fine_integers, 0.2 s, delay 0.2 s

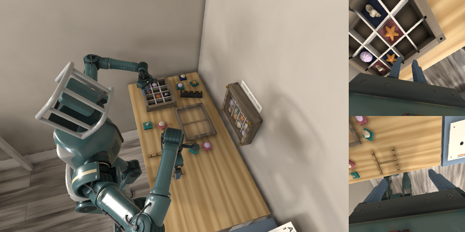R 358 -213 321, 0 0 -100, 0 -100 0, 110. L 358 474 84, 0 0 -100, -80 -60 0, 28. Base. Camera 242 -619 1180, 17 60 -78, 96 -28 0
35779,-21337,32111,-31415,-4,0,11000,35785,47368,8423,-28119,13960,-23,2835,0,0,0

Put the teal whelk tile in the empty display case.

35782,-21337,32110,-31413,-4,-4,11000,34520,40679,8569,-22533,21857,-41,2835,-2,7,1
